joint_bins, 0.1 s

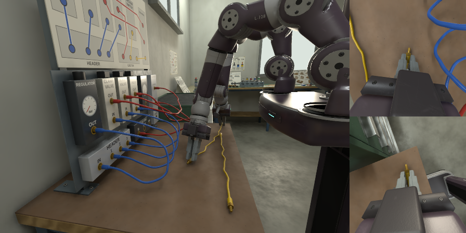R joints 18 5 71 96 -83 26 163, 279 -365 25, -8 -44 -90, -99 17 0, 12. L joints -33 31 46 82 -47 36 145, 409 75 23, 16 41 -90, 94 -34 1, 11. Torso joints 765. Base. Camera 334 647 330, 22 -94 -25, -98 -21 -4

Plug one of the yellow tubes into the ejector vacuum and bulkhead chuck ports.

127 128 111 139 137 127 107 1 125 120 126 133 130 129 123 1 128 128 128 128
